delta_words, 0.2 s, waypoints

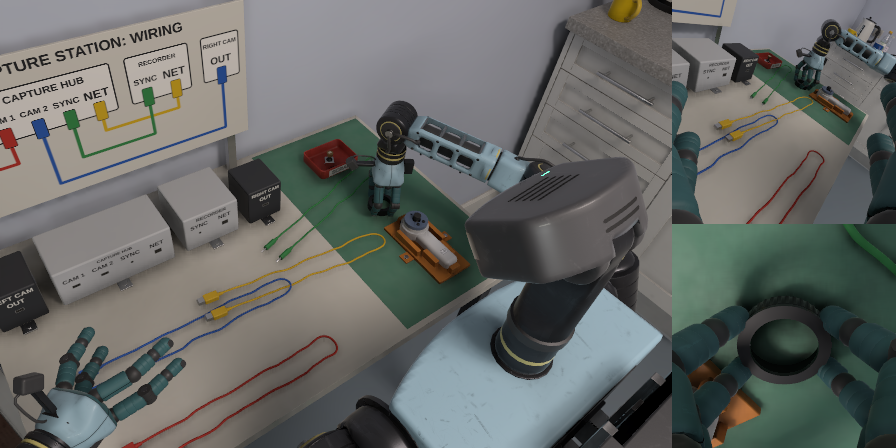R 177 880 900, 0 100 0, -7 0 100, 41, tips 19 -28 131, 19 29 131, -19 29 131, -19 -29 131. L -208 652 368, 37 7 93, 87 -39 -31, 112, tips 19 66 131, 19 -66 131, -19 -66 131, -19 66 131. Base. Camera 897, 6 73 68, 100 -8 0

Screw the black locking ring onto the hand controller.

R right 0 tipaway 0 close 16t500528489i500456478m500456478r500543478 L right 0 tipaway 0 B500500500
